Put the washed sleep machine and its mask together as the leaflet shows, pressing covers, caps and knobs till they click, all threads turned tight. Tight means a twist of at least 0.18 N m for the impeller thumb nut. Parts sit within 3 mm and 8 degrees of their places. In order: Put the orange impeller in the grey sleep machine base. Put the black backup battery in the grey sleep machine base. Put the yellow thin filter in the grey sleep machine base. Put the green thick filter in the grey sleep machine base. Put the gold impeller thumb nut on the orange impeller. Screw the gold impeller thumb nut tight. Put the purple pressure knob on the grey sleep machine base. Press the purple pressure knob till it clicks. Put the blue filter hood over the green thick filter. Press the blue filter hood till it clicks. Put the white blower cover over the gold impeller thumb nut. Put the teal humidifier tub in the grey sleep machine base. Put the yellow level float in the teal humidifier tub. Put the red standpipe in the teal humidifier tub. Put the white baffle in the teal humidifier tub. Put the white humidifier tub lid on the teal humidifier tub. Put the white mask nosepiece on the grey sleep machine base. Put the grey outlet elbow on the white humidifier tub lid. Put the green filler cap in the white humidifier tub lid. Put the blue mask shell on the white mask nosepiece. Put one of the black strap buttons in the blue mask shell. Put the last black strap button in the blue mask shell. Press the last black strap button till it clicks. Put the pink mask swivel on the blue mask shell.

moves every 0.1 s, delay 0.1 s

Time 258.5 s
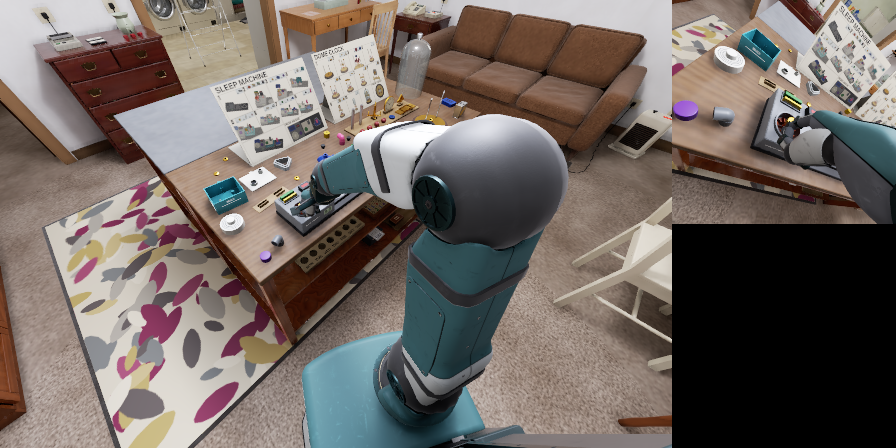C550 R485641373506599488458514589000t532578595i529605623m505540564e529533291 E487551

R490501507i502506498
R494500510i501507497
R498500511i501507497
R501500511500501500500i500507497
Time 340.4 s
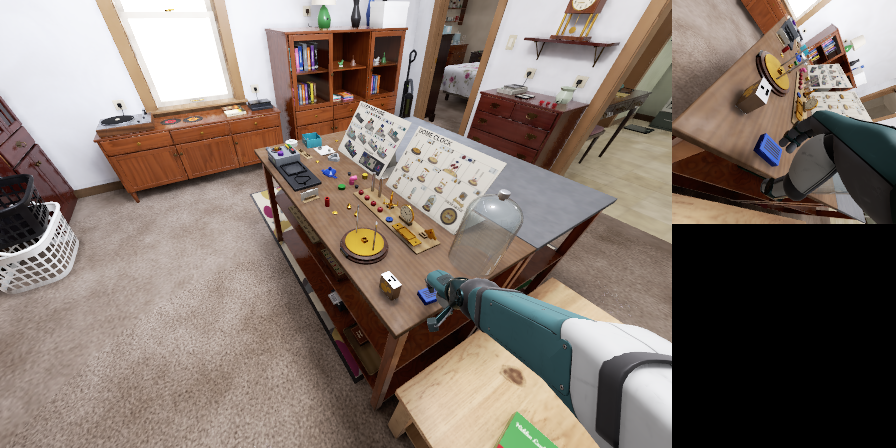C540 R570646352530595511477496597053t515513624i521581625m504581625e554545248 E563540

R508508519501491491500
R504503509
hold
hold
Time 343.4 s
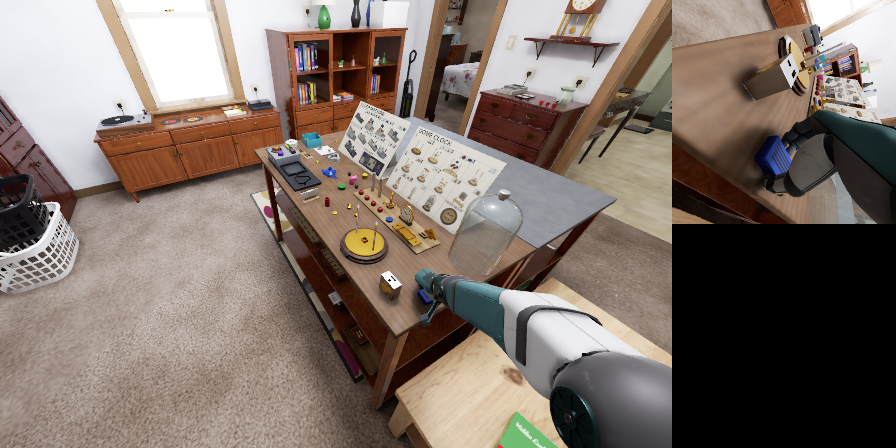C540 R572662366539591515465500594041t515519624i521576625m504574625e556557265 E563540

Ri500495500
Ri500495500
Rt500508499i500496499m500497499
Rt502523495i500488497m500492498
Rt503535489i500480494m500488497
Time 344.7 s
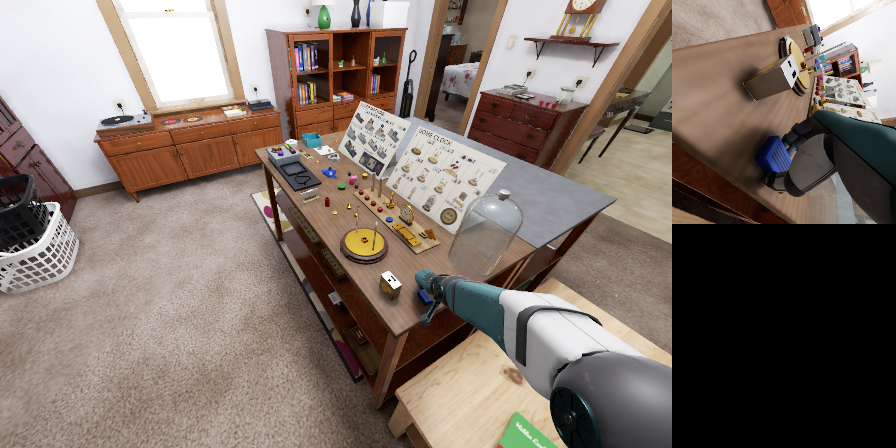C540 R572662366539591515465500594036t515521624i521572625m504572625e556557265 E563540

R497484491t502525493i500484496m501491498
R494480481500499500500
R490478470
R487477460500498500500t502527492i499482496m500490497
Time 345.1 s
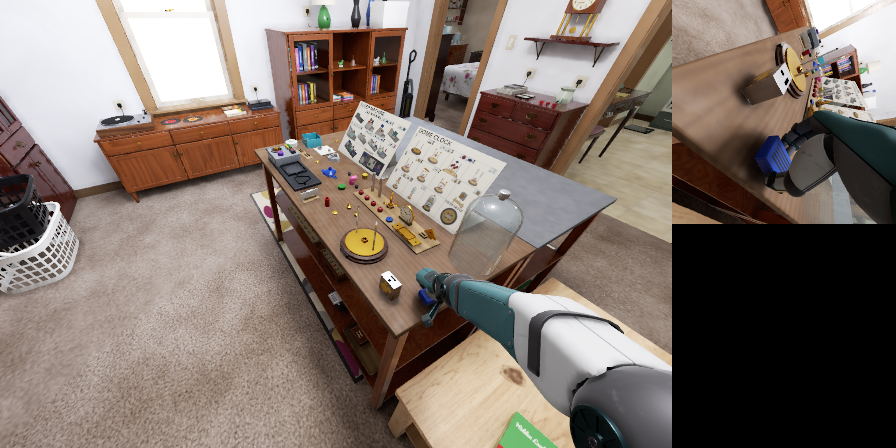C540 R571656362539591515464500593036t516521624i521572625m505573625e555552260 E563540

R484478452t502530490i499480494m500488496
R484480447499498500500t503534488i499478493m500487495
R485480446499498500500t503535488i499477493
R486481449499498500500
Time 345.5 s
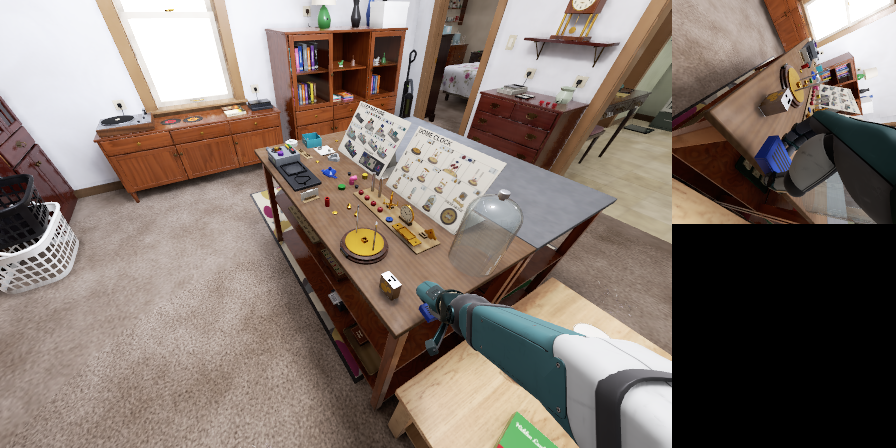C540 R564647342538591517461499592036t516521624i521572625m505572625e551541241 E563540

R488483453m500487496
R491486461499499500500
R494490473
R496495485
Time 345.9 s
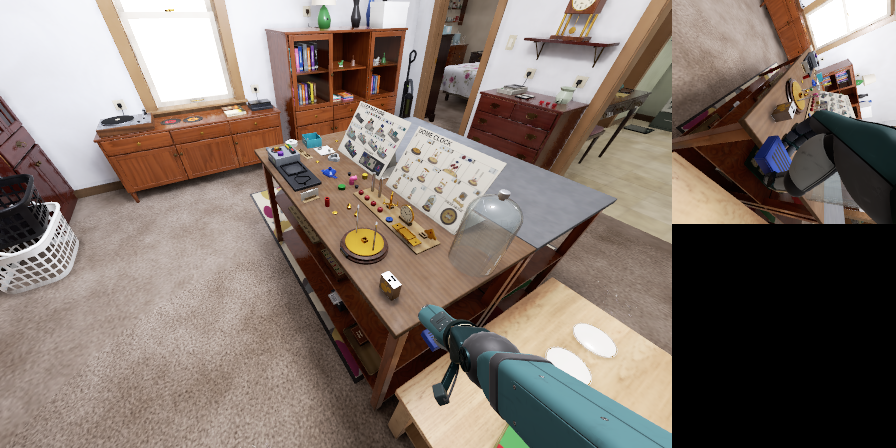C540 R559640322538591518459499591036t515521624i521572625m504572625e549535220 E563540

R499498494499500500500t503533489i499479494m500488496
Rt502525493i500484496m500491497
Ri500484496
hold
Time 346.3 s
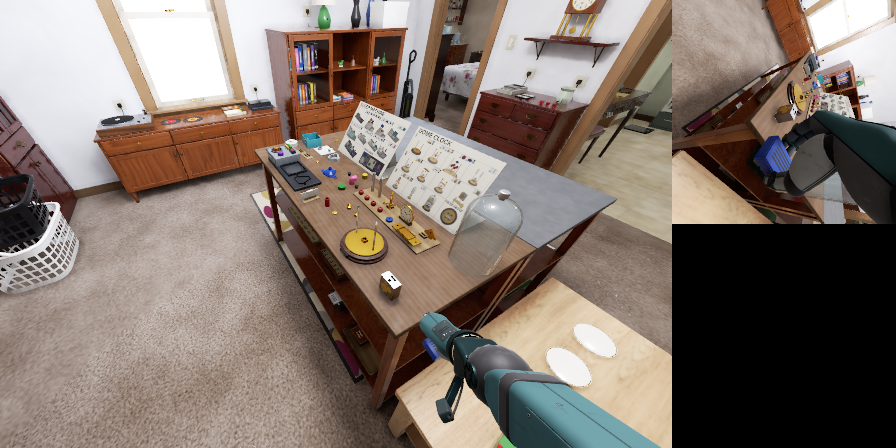C540 R558638318538591517459500591036t516521624i521572625m504572625e548534215 E563540

B500500498
B499500494
B498500486
R499500500 B496500478
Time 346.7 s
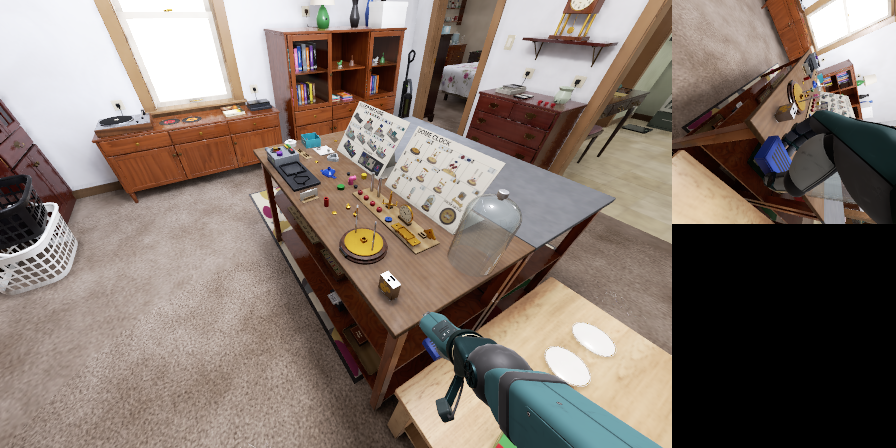C540 R558638318538591517459500591036t516521624i521572625m504572625e548534215 E563540

R500500500 B495500471
B494500464
B493500458
R501500500 B492500451
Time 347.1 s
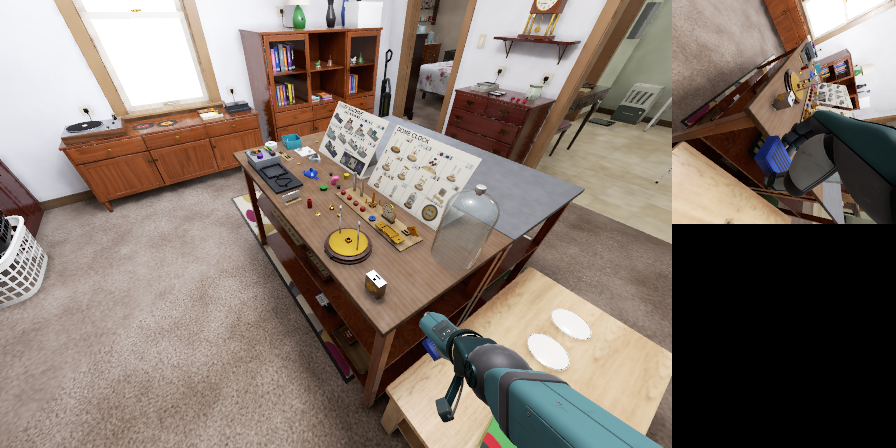C540 R558638318538591517459500591036t516521624i521572625m504572625e548534215 E563540

B492500445
B491501440
B489501435
B488501431
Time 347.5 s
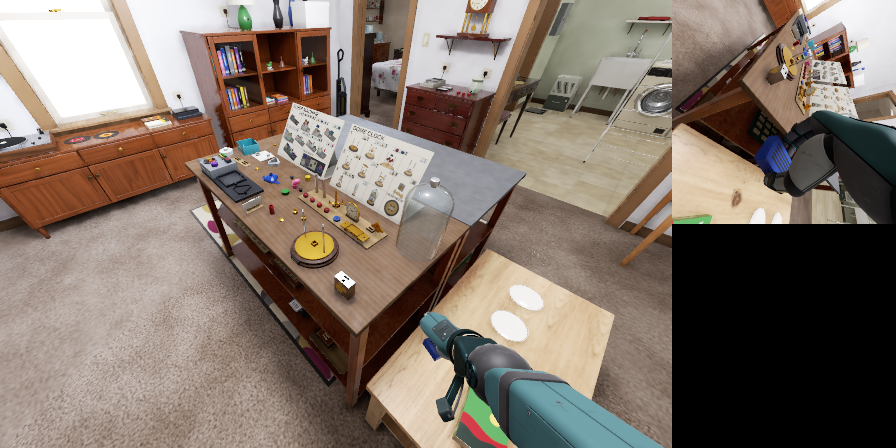C540 R558638318538591517459500591036t516521624i521572625m504572625e548534215 E563540

B488501427
R501500500 B488501423
B487501420
B487501418
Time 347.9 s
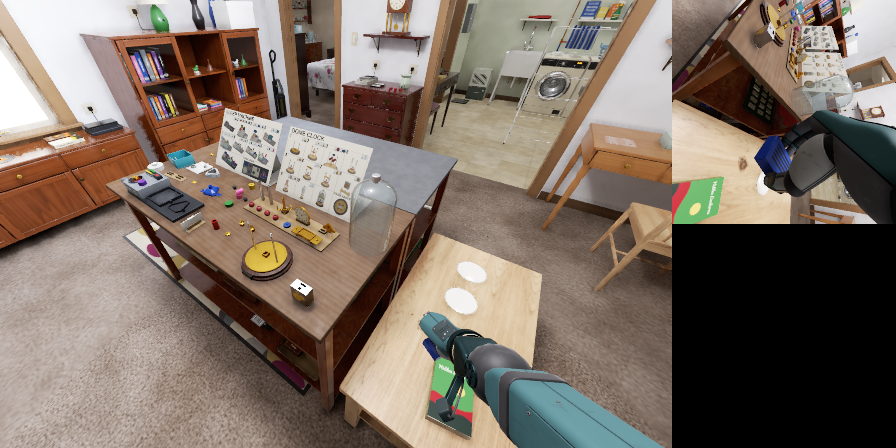C540 R558638318538591517459500591036t516521624i521572625m504572625e548534215 E563540

B486501417
B486501416
B486501415
B487501415
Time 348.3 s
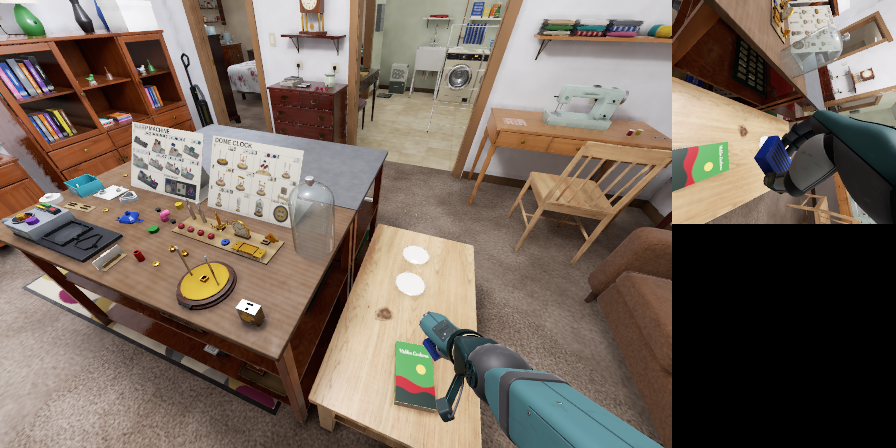C540 R558638318538591517459500591036t516521624i521572625m504572625e548534215 E563540

B487501417
B487501419
B487501421
B487501424
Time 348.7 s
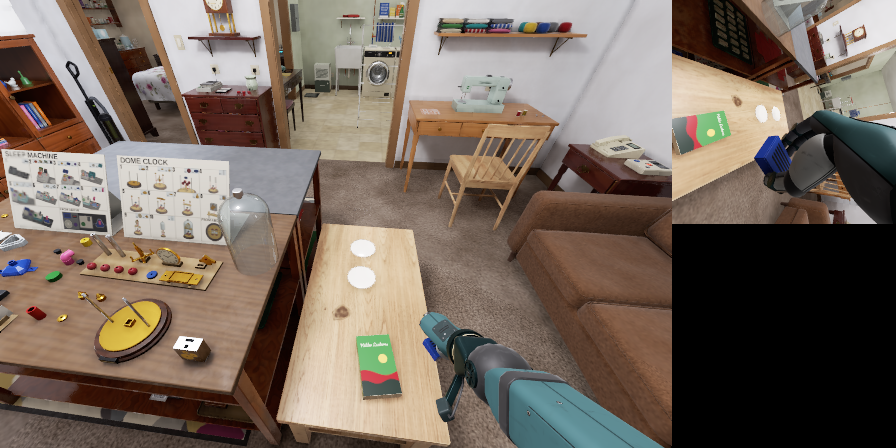C540 R558638318538591517459500591036t516521624i521572625m504572625e548534215 E563540

B488501427
B489501432
B490501437
B491501442
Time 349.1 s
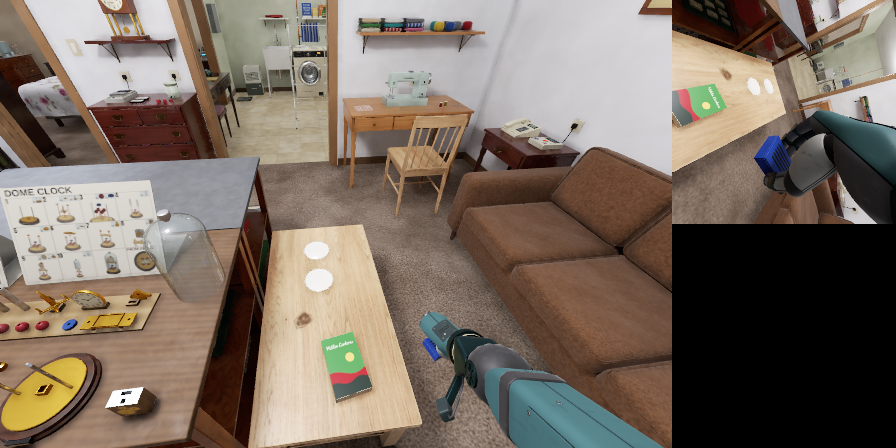C540 R558638318538591517459500591036t516521624i521572625m504572625e548534215 E563540

B491501447
R500500500 B492501454
B494501460
B495501467
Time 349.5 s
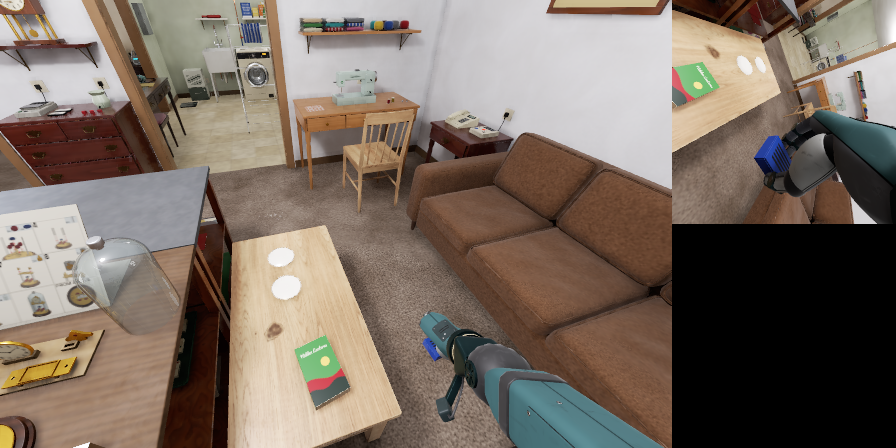C540 R558638318538591517459500591036t516521624i521572625m504572625e548534215 E563540

B496501473
B497501481
B498501488
R499500500
